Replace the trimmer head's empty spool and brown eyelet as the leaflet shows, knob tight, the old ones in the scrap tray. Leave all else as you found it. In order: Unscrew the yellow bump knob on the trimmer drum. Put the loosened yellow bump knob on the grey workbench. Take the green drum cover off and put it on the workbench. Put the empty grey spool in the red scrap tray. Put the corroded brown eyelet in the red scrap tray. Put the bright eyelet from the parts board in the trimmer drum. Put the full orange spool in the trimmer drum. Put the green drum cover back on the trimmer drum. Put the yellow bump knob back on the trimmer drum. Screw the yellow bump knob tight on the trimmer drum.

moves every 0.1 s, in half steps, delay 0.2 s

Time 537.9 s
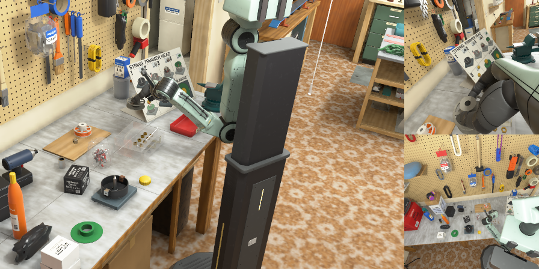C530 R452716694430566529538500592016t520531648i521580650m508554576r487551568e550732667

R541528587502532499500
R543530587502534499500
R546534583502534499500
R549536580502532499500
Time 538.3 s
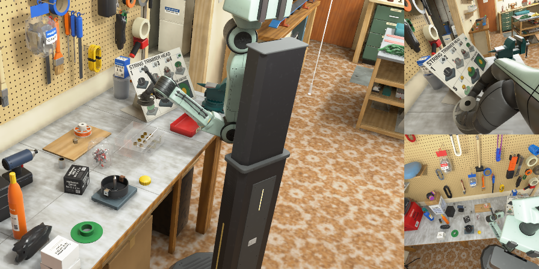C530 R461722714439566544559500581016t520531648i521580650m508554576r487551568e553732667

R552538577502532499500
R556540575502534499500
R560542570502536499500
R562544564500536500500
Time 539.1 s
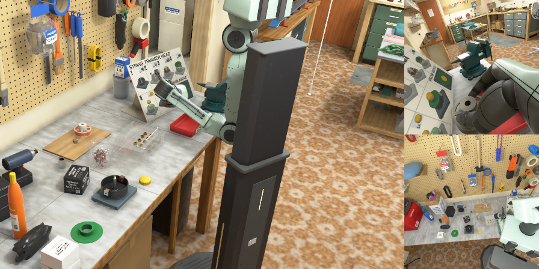C530 R486739748467566568590500543016t520531648i521580650m508554576r487551568e555732664

R579550535500536500500
R579548528502536499500
R569542519501530497500
R554532512499522498500
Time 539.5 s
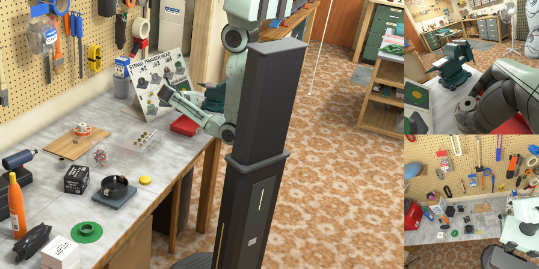C530 R504750757486566574598499519016t520531648i521580650m508554576r487551568e555732663

R530518506500514500500
hold
Rt502515497i502485496
R500500500t502509499i501491498m500501499r500501499
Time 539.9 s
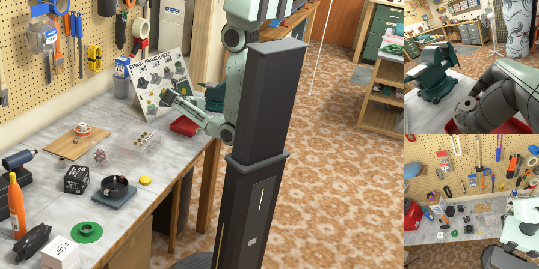C530 R516757760499565576600499502016t520531648i521580650m508554576r487551568e554732662

R500504500t501507499i501493498
R495518493
R491536488
R493544492
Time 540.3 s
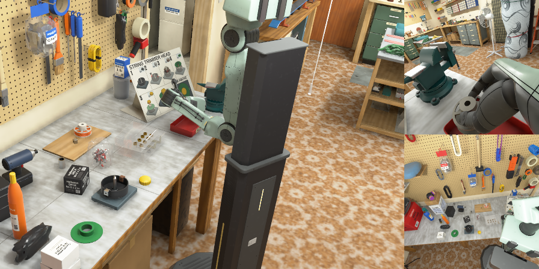C530 R516757760500565576600499501018t521530649i520580650m508554575r487552567e554732662

R497542497t500509498i501492498
R499530498t500511497i501490498
R500520500t500513497i501488497
Rt500511498i501490498
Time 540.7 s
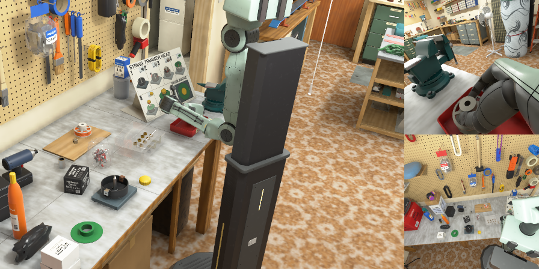C530 R515766759500565576600499501018t521530649i520580650m508555575r487552567e554732662

R502502499t500507498i501492498
hold
hold
Rt501506499i501494499
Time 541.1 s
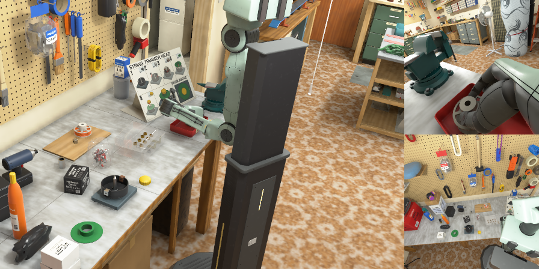C530 R515769759500565576600499501018t520530648i520580650m508555575r487552567e554732662

Rt500502500i500498500
Rt500500501i500501500
Rt500499500
Ri500501500
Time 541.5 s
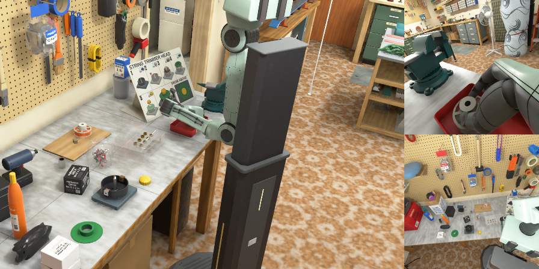C530 R515769759500565576600499501019t520530648i520580650m508555575r487552567e554732662

Ri500501500
Rt500497500i499503500
Rt500494500i500507500m500499504r500498504
Ri500506500m500499507r500498506
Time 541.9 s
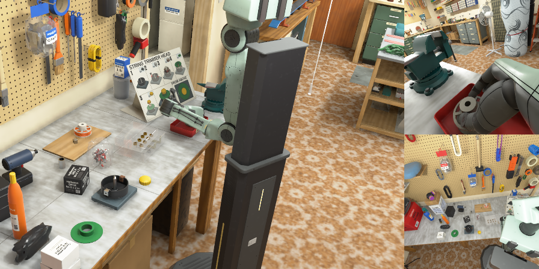C530 R515769758500565576600499501021t520528649i520582650m508555575r487552567e554732662

Ri500504500m500500507r500499506
Rm500500507r500499507
Rm500499506r500499506
Ri500501500m500499505r500498505
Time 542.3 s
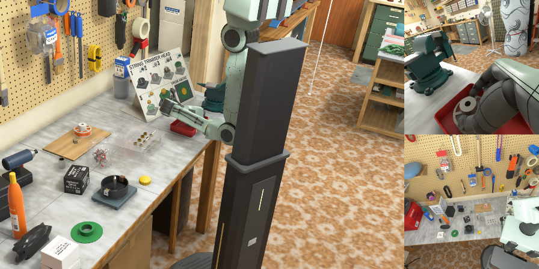C530 R515769758500565576600499501029t520523649i520589650m508554582r487550572e554732662

Rm500499504
hold
Rr500500501
hold
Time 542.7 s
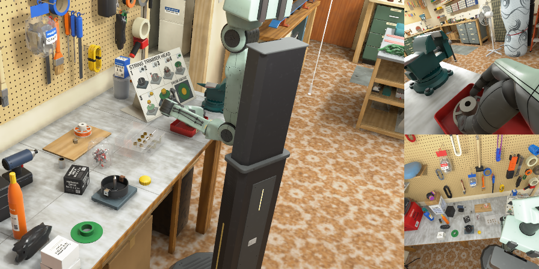C530 R515769758500565576600499501030t520522649i520590650m508552589r487548579e554732662

R500496500
R500480500
R496462500500498500500
R475458495497490499500
R453460490495480498500t500501500i500499500
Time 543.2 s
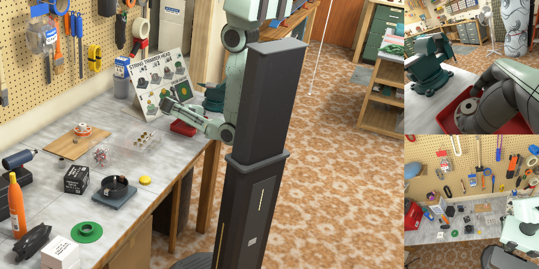C530 R515766758500565576600499501030t520522649i520590650m508552590r487548580e554732662

R434460482493472498500t500504500i500497500m500500499r500500499
R421460478493468498500t500501500i500499500m499500500r500501500
R419460472493466498500t500502500i500498500r500501500
R422460469493464498500t500506499i501494499m500500498r500500498
